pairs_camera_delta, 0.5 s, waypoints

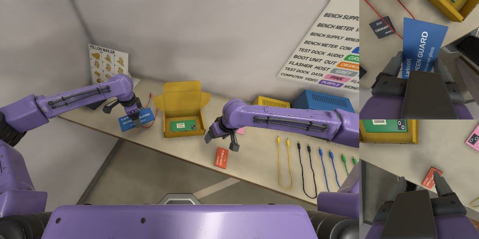R 161 83 620, -11 49 86, 95 -20 24, 73. L -214 -8 673, 0 56 83, 43 75 -50, 82. Base. Head 0 56. Camera 687, 0 -56 -83

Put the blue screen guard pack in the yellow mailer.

R: position x=+51 y=+67 z=+10 rotation rx=-6.3 ry=+24.0 rz=+26.8 | L: position x=+164 y=-3 z=+3 rotation rx=-0.3 ry=+8.1 rz=+11.6 grip=-8 | head pan=-0.1 tilt=+0.0
